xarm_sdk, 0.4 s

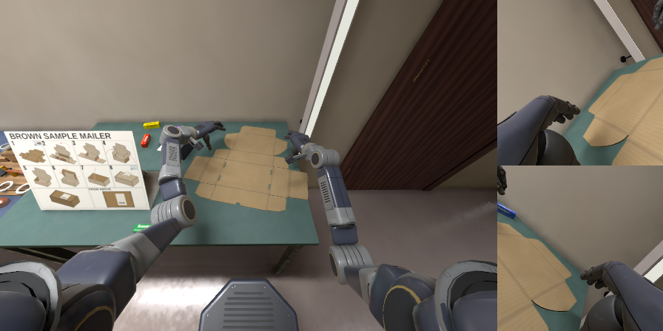R 671 -189 858, 46 10 -88, 86 20 47, 96, tips 15 -12 123, 21 106 124, 4 106 125, -13 107 122, -28 104 102. L 744 156 859, 38 -28 -88, -70 53 -47, 96, tips 15 12 123, 21 -106 124, 4 -106 125, -13 -107 122, -28 -104 102. Base. Head 0 49. Camera 112 0 1380, 66 0 -75, 0 -100 0
right.set_servo_cartesian([671.1, -188.7, 857.9, 152.1, 0.0, 102.9])
right.set_gripper_position(850)
right.move_thumb(14.9, -12.1, 123.1)
right.move_index(21.1, 105.7, 124.2)
right.move_middle(3.9, 106.4, 125.3)
right.move_ring(-12.5, 106.7, 121.6)
right.move_little(-28.2, 104.4, 102.2)
left.set_servo_cartesian([743.9, 156.3, 858.6, -151.9, 0.0, -127.3])
left.set_gripper_position(850)
left.move_thumb(15.1, 12.0, 123.1)
left.move_index(21.1, -105.7, 124.2)
left.move_middle(4.0, -106.2, 125.3)
left.move_ring(-12.5, -106.9, 121.6)
left.move_little(-28.1, -104.4, 102.2)
base.move(0.0, 0.0, 0.0)
head.move(0.0, 48.7)

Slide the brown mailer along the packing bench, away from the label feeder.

right.set_servo_cartesian([671.1, -188.2, 816.2, 152.1, 0.0, 102.9])
right.move_thumb(14.9, -12.0, 123.1)
right.move_index(21.1, 105.6, 124.3)
right.move_middle(3.9, 106.3, 125.3)
right.move_ring(-12.6, 106.7, 121.6)
left.set_servo_cartesian([743.5, 157.4, 817.2, -151.9, 0.1, -127.2])
base.move(0.0, -0.1, 0.0)
head.move(-0.2, 48.7)
